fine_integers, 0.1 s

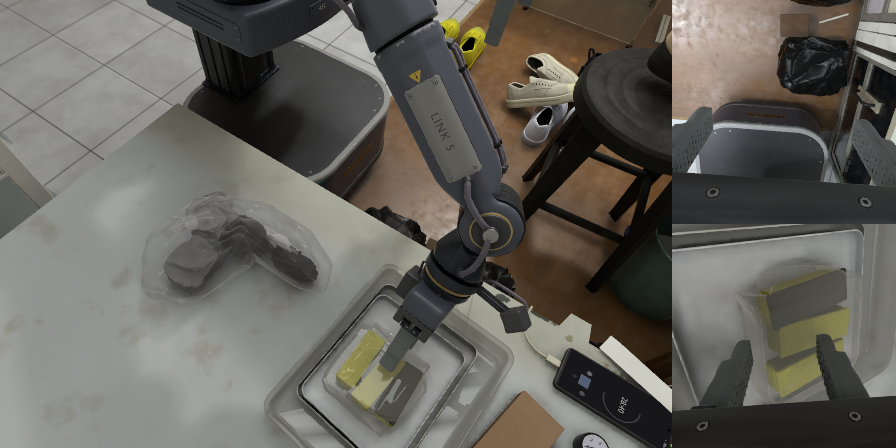R 604 -489 51, -6 -54 -84, -9 -83 54, 50. L 493 -45 265, 0 0 -100, 0 -100 0, 110. Camera 620 -685 640, -29 44 -85, 82 57 2
60366,-48876,5056,25633,-1345,-396,4983,49270,-4534,26451,-31399,-3,21,11000

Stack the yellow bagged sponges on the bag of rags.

60351,-49487,4419,25635,-1336,-370,4983,49254,-4524,26453,-31408,-3,10,11000
